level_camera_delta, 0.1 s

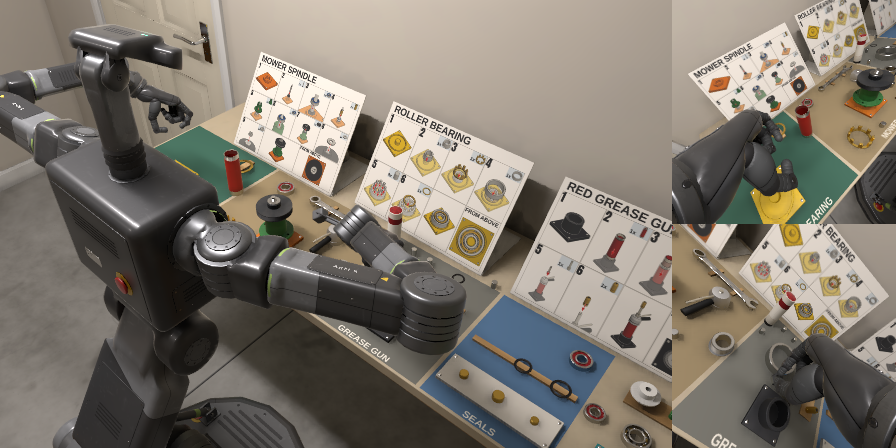R 82 937 941, 0 100 -1, 56 1 83, 0, tips 15 37 123, 17 55 124, 6 45 63, -11 43 56, -22 42 51. L -439 853 1374, 17 94 -30, -88 1 -48, 18, tips 17 -24 106, 17 -70 107, 6 -43 74, -10 -41 66, -21 -39 60. Base. Camera 1054, 0 65 76, 100 0 0

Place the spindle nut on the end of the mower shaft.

R464487542500482500500t501506498i501494498m500499500r500500500l501500501 L500500500500500500499t500499500i500500500m500500499r500500499l500500499 B500500500
